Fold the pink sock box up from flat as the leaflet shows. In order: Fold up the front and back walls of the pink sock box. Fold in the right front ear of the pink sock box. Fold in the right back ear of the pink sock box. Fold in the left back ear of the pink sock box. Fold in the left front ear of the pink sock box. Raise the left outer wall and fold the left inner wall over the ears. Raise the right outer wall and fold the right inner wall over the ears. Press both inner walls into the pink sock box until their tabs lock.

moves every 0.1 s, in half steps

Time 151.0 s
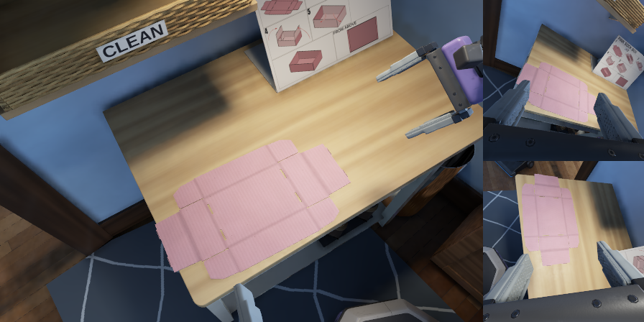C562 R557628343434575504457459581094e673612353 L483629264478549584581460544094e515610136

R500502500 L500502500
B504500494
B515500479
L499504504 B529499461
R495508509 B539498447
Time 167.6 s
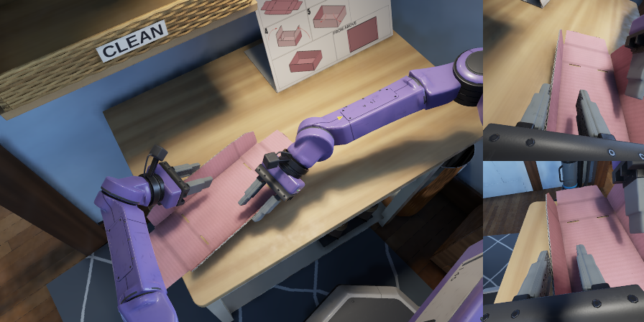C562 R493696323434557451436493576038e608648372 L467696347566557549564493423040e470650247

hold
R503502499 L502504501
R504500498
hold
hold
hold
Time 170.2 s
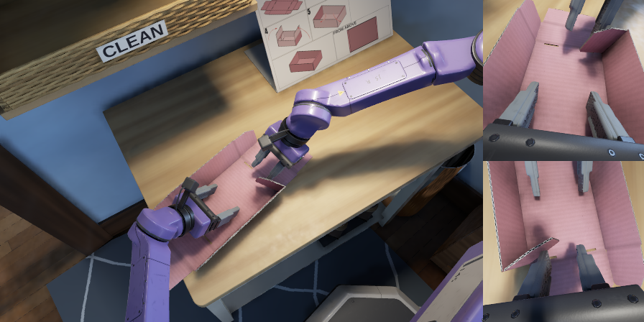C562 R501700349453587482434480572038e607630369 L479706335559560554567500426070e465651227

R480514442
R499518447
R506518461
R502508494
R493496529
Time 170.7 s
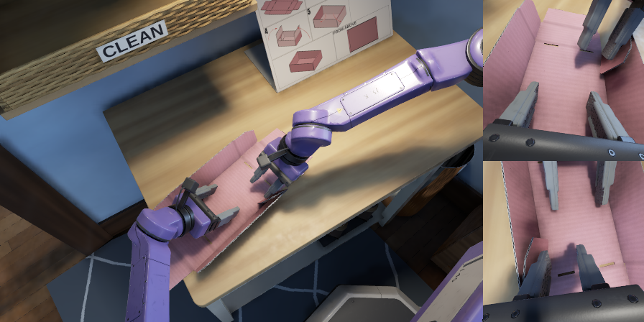C562 R501702341453586482434479572038e603629368 L479706335559560554567500426070e465651227

R500488559
R517488573
R546498565
R561506546
R550510525
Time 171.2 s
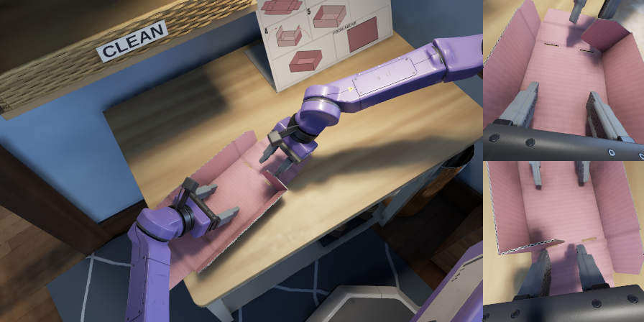C562 R508700353453586482434479572038e612630371 L479706335559560554567500426070e465651227

hold
hold
hold
hold
hold
hold
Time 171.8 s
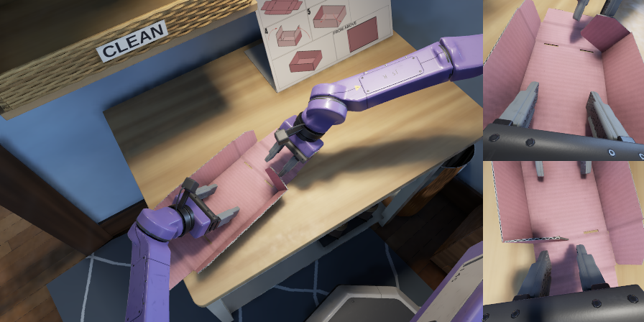C562 R510700354453586482434479572038e615630372 L479706335559560554567500426070e465651227

hold
R495506504
hold
R495506504
hold
hold
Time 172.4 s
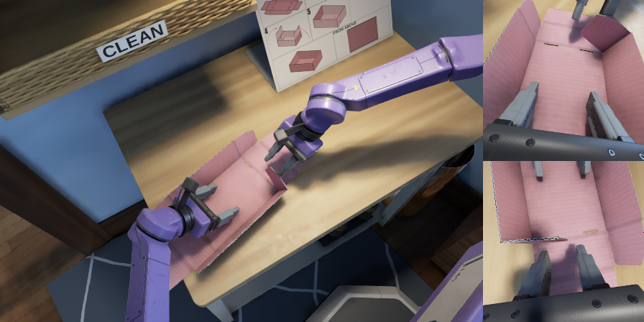C562 R510701354453586482434479572038e615630372 L479706335559560554567500426070e465651227

R484478525500500496476
R470452550501500491462
R453438572500500488500
R445450579500500486500
R436474585500500486500
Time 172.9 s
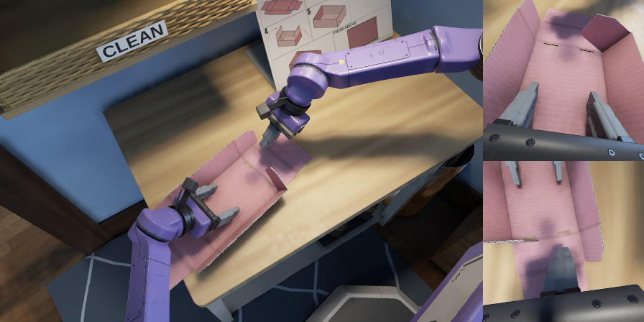C562 R502691366459590482433484572000e608628369 L479706335559560554567500426070e465651227

R431498589500500486500
R433524585500500486500
R441550576500500486500
R461580549500500486500
R483598522501502487500
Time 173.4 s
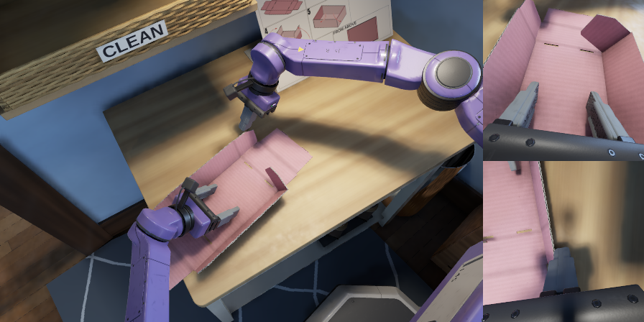C562 R491698380469593481431492572000e586637361 L479706335559560554567500426070e465651227

R513574494
R535534475
R541500451e562446533
R536496430e553448525
R513494418
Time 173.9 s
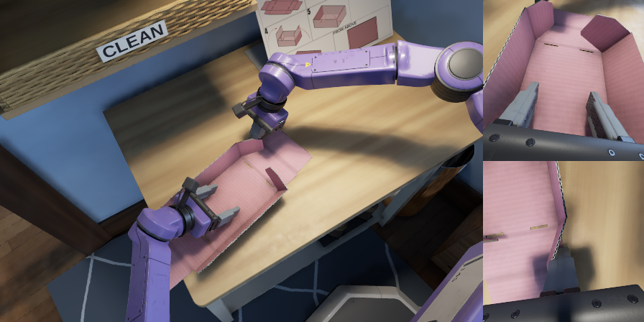C562 R497703372471594483432492573000e592635364 L479706335559560554567500426070e465651227

R491494414
R472496422
R456502439
R446510465
R439518487
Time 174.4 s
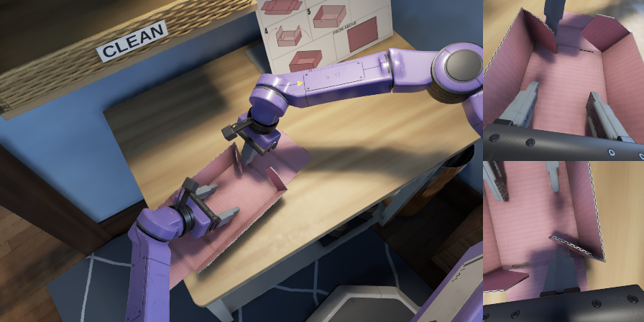C562 R491702358472594483432493573000e588632361 L479706335559560554567500426070e465651227

R444520506
R455518514
R490508505
R525498495
R556488502
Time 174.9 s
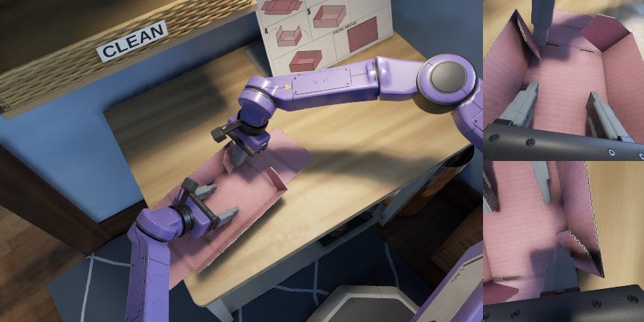C562 R487703358472594483432493573000e583636358 L479706335559560554567500426070e465651227

R567488522
R555494555
R540498571499498497540
R531480548504500491540
R530456505508500484540
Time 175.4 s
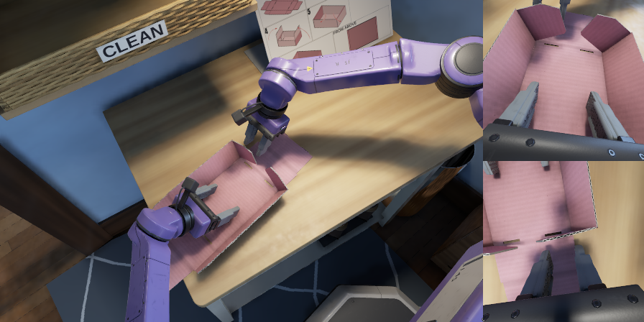C562 R498699368473595484431493572043e593632364 L479706335559560554567500426070e465651227

R531436470511500479540
R527434451512500477540
R507452438512502474521
R488474430511502476500e449450446
R483492446509502482500e454468454
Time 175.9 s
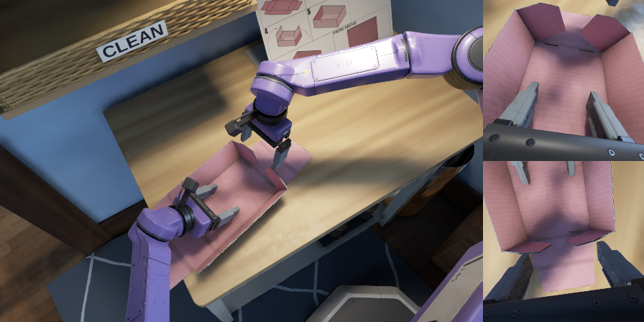C562 R501688356489599492431498573094e590620358 L479706335559560554567500426070e465651227

Le500490504
R495504492
hold
hold
hold
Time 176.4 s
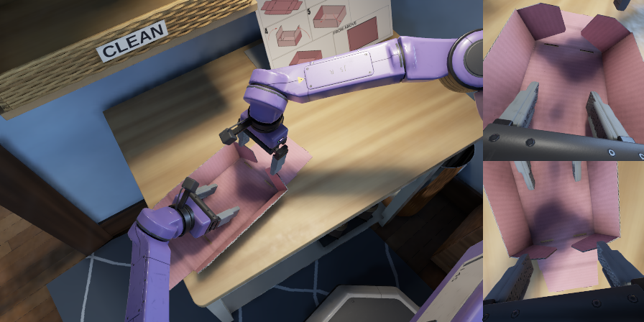C562 R500687353491599494432498573094e587618355 L479706335559560554567500426070e465650228

R496518502498498499500
R498532503
R498542503
R498540503 L496518500498500503479
R497530501 L482490488499500502500
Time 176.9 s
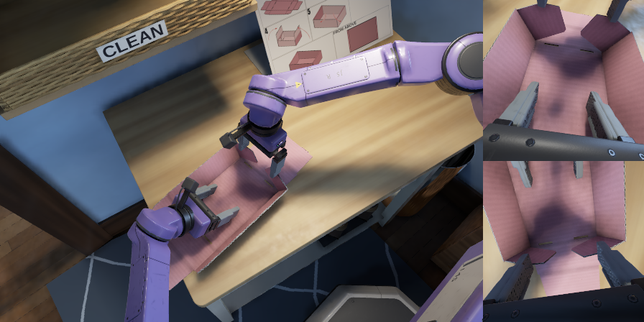C562 R500692354492599493431499572093e586621356 L479706335559560554567500426070e465650228

R499528502498500499497 L463458476499500502476
R500530500 L439434470500498500500
R500532500500500500481 L418426469501498498472
R501536498 L405436470
R500534500499500497484 L401444472501500498500
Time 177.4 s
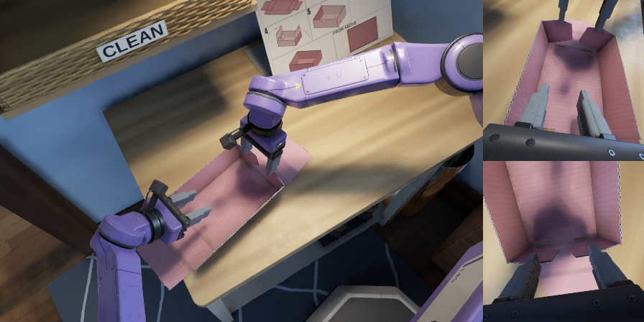C562 R500694354492599493431499572056e586622356 L465693328558560555568500427042e464646223

R500534500499500497500 L399458473501500498500
L397476472502498497500
L403514473
L416552475502498497497
L444588483
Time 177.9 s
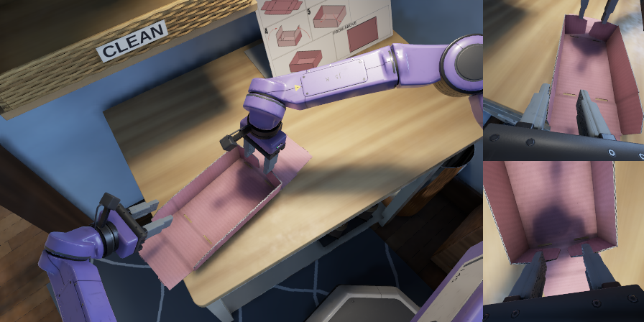C562 R500694354492599493431499572053e586622356 L445693321559558556569500427039e465646227

L472602492501498498500
L500580486
L520544477
L541512469
L562500474
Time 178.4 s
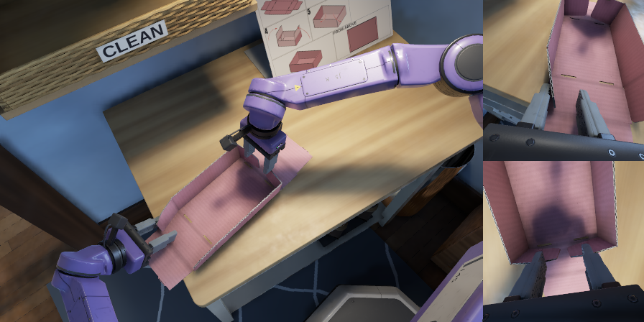C562 R500694354492599493431499572053e586622356 L448704316559558557569501428039e465652223

L576498489
L580498509
L571502529
L557506544
L534508558
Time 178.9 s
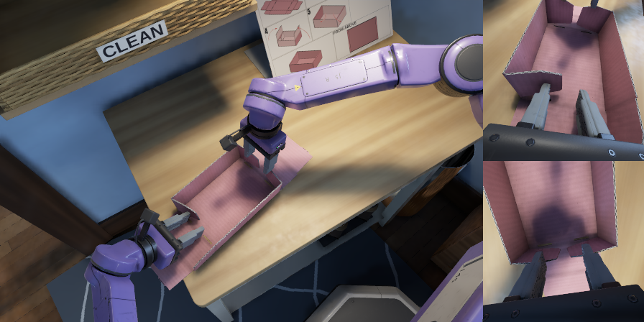C562 R500694354492599493431499572053e586622356 L463703320558558557569501428039e464650215

L514510564
L494510561
L485510545
L493506510
L505502474
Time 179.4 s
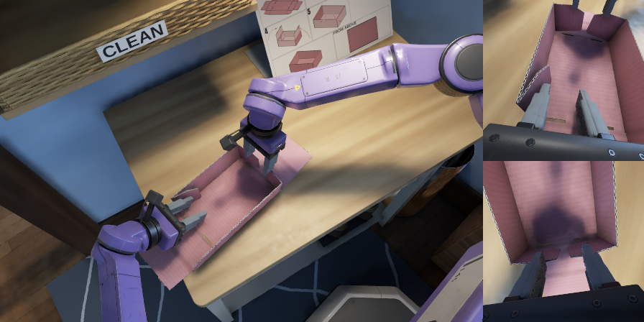C562 R500694354492599493431499572053e586622356 L463703328559558557569500428039e465651225

L497500441
L480500428
L450502437
L432504451499500497475
L424508444
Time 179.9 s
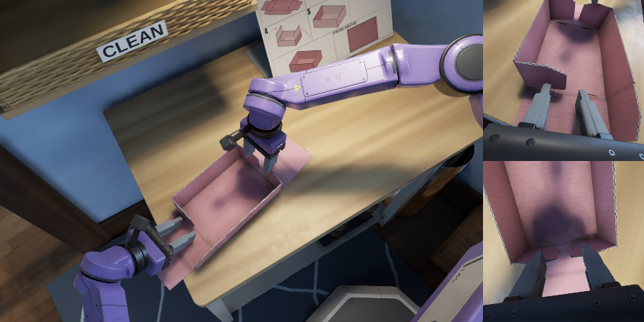C562 R500694354492599494431499572053e586622356 L456703315559557557570500428022e464650214

L432508425498502499462
L456508405
L485506398500500500500
L526506400
L557506408
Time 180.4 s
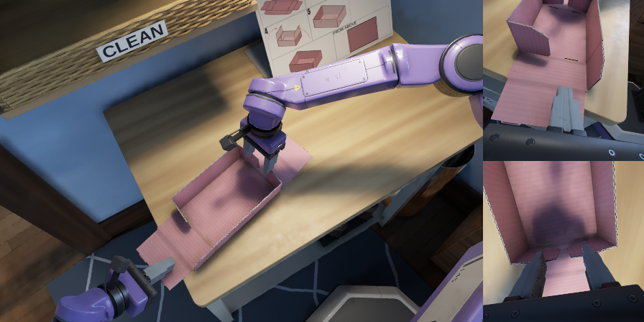C562 R500694354492599494431499572053e586622356 L452703295558557557570501428000e466650201

L581506419
L589508436
L588512485
L581514533
L556512546
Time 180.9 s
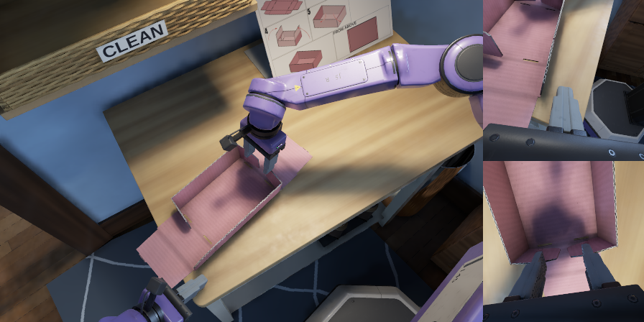C562 R500694354492599493431499572053e586622356 L470704289559557557570501428000e472649185

hold
L507506512
hold
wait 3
L495506504
L494506506
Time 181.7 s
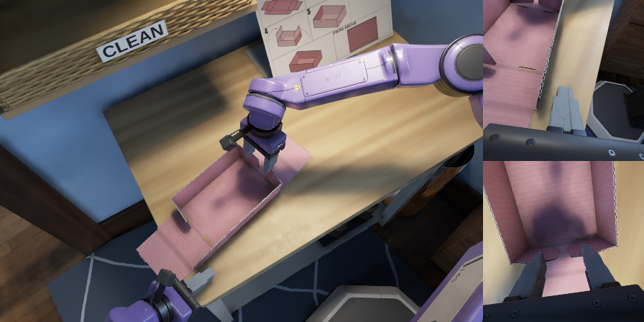C562 R500694354492599494431499573053e586622356 L472705291559557557569500428000e471649187

hold
hold
L498506503
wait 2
L478502519
L460498536
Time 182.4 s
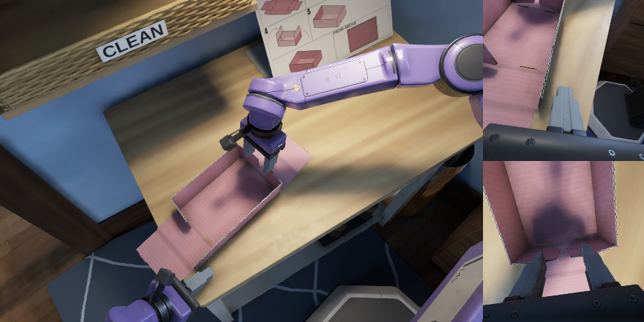C562 R500694354492599494431499573053e586622356 L471705291559557557569500428000e471649188

L456496557
L465496573
L485498586
L501500594
L519502586
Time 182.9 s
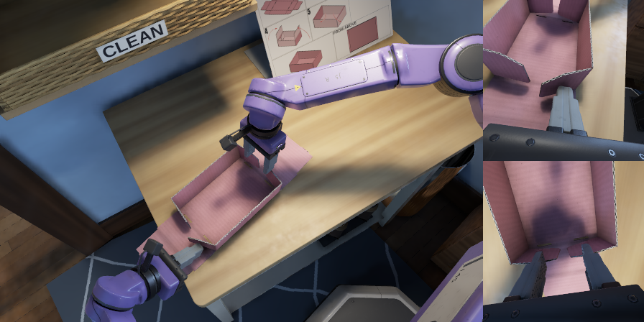C562 R500694354492599494431499573053e586622356 L466703306559557557569500428000e466649202

L531504570
L547508542
L555510519
L552510498
L539510487
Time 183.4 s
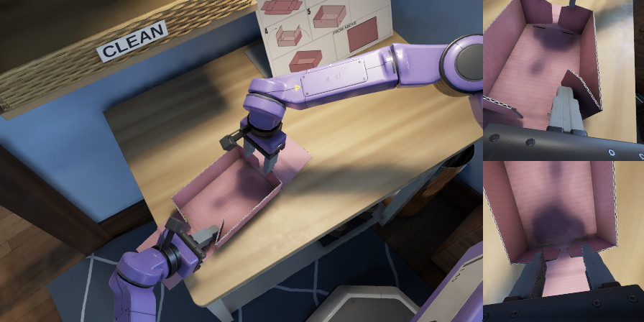C562 R500694354492599494431499573053e586622356 L475704314559557557569500428000e465649207

L507506497
L470502509
L439498506
L425498487
L438502453
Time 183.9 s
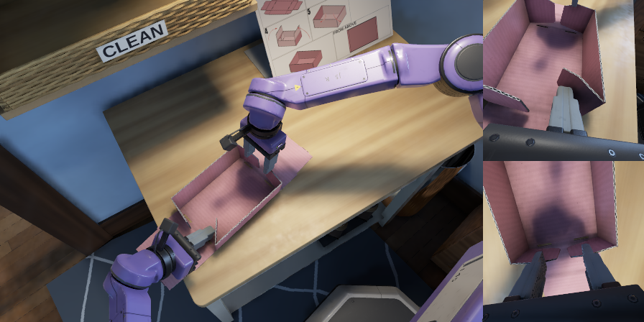C562 R500694354492599493431499573053e586622356 L470703313559557557569500428000e465649207

L453504429500498500500
L442498434497486501500
L419490455494474501500
L398492470492464502500
L394502469491460503500
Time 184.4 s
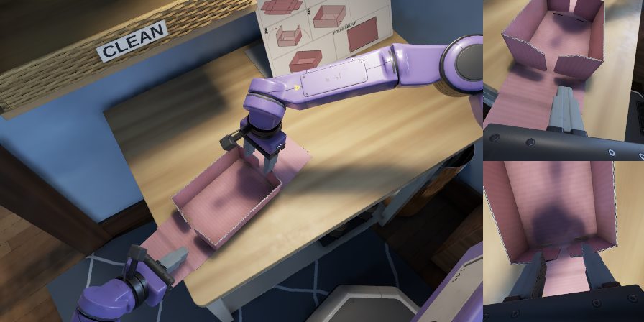C562 R500694354492599493431499573053e586622356 L456701301551559563578500437000e467648197

L396518459492458505500
L403532452492458505500
L416550453492456505500
L430566462492456505500
L452586479492458505500
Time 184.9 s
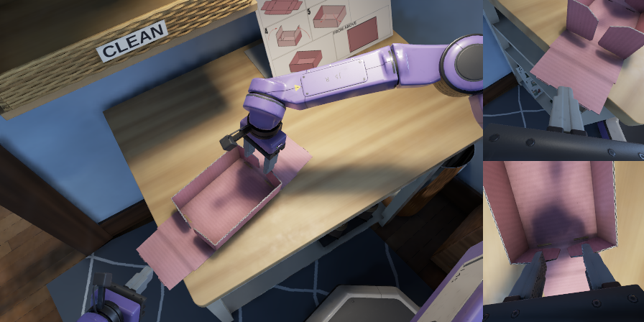C562 R500694354492599494431499573053e586622356 L436708292528564572593499464000e470649190

L472596492493460503500
L488576500494472501500
L494544501
hold
hold
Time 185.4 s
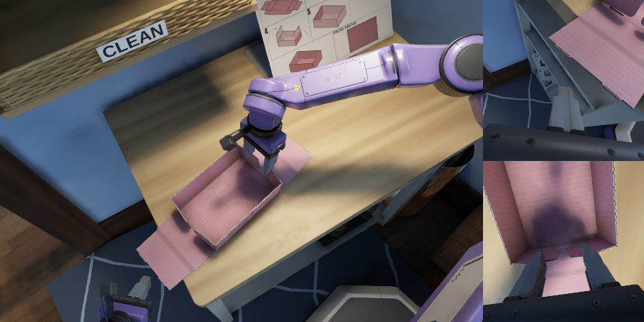C562 R500694354492599494431499573053e586622356 L433720290513567573598500482000e471651189

hold
L498506503
hold
L511506516
L533506538
L539484547500492500500
L523444538497478501500
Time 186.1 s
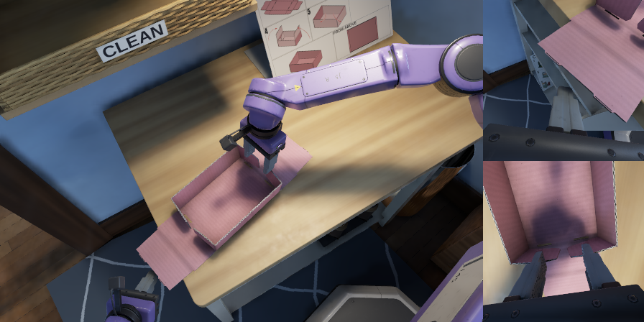C562 R500694354492599494431499573053e586622356 L437719294513567573599500483000e470650189

L507410526497464501500
L502400523497458501500
L506410528498456499500
L509422534498454499500
R498528499 L511432538498454499510
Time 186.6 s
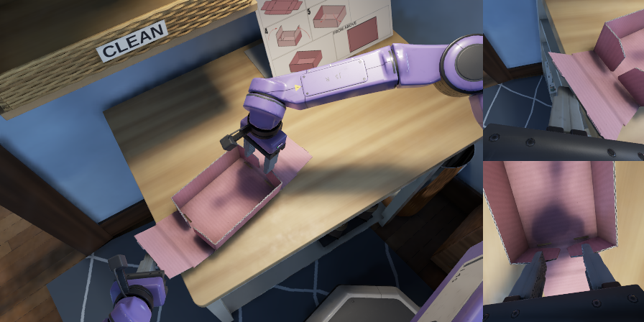C562 R500694354492599494431499572053e586622356 L439700300491568573599500512000e473646184

R498532499 L511438545498454499500
R498536499498500499494 L511442550498454499522
R498538499 L509448553498454499500
R498536499498498499493 L509452556498452499516
L510456561497452498500
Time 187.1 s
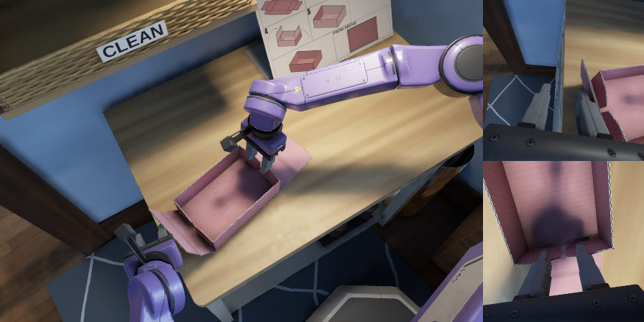C562 R500695354491599494431499573039e586622356 L442686309468569565590500544040e470640191

L519464562498454496500
L532474566502454494500
L538492560504462491513
L539512551508476488500
L530530538509490487505
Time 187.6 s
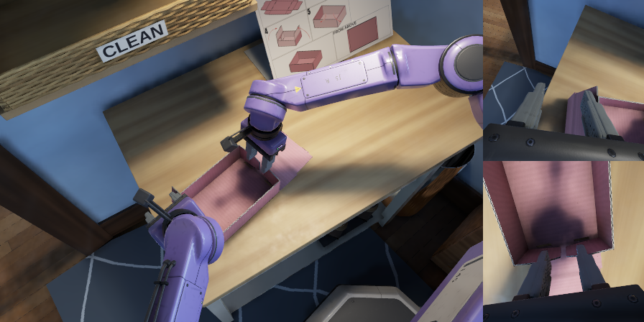C562 R500695354491599494431498572039e586622356 L449681321454570554573495568053e466632209

L524542530511498486500
L520548525510500488506
L516552522508500491500
L516552520
L514550519497502501500
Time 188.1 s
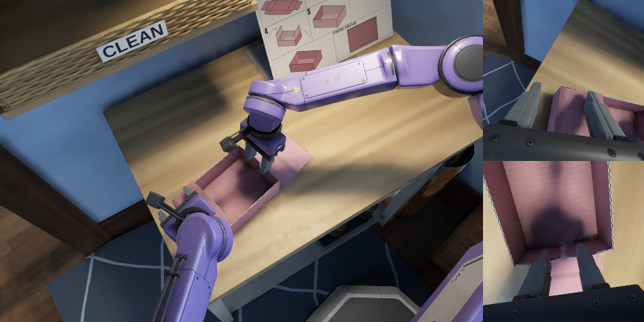C562 R500695354491599494431499572039e586623356 L454689326458569559571485569064e465636213

L512546515491502506492
L510542514486500515500
L507540512481500519496
L503542509478500524500
L497538505475500524497
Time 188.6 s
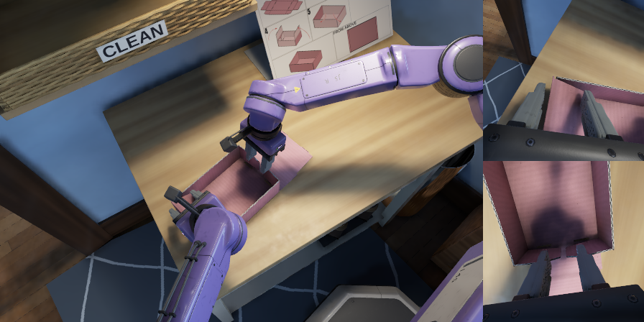C562 R500695354491599494431498572039e586623356 L456697329452570552572499569052e465635222

L493530500475500524500
R502530501499500497500 L489520495475500524495
L487514494478500524500
L487510491483498520489
L485508490
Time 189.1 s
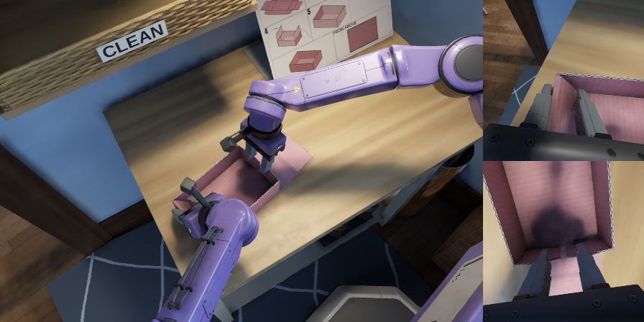C562 R500695354491599494431498572039e586623356 L455700327439568540570523567034e467631231

L488508492
L489506495497500501500
hold
hold
L493508500498498499473
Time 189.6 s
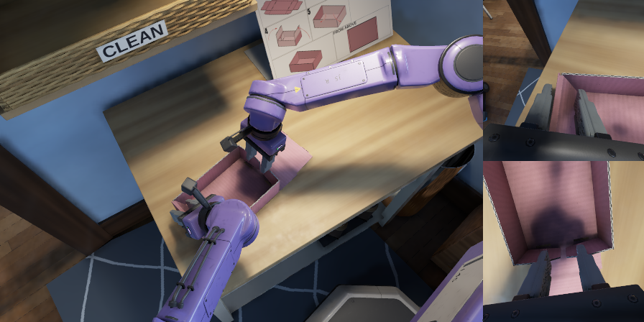C562 R500695354491599494431498572039e586623356 L454700326438568539570526566034e467631231

hold
hold
L497514505
hold
hold
